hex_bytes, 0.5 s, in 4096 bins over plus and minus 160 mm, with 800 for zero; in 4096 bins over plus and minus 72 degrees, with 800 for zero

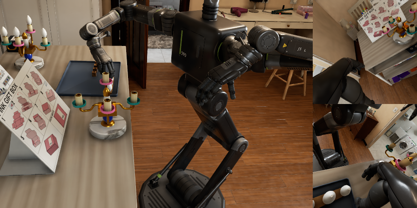R -217 669 1349, 0 100 0, 72 0 -70, 52, tips 15 13 124, 24 80 125, 7 80 125, -10 40 66, -22 39 59. L 214 468 817, -1 100 0, 97 1 23, 96, tips 15 12 123, 21 -106 124, 4 -106 125, -13 -107 122, -28 -104 102. Base. Camera 1652, 3 52 85, 100 -5 0

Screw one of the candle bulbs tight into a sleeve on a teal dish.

8C07CE9397FC7F97B87448008008008008008008008008008008008008008008007FF7FC801800800800000800800800800800800800800800800800800800800800800800800
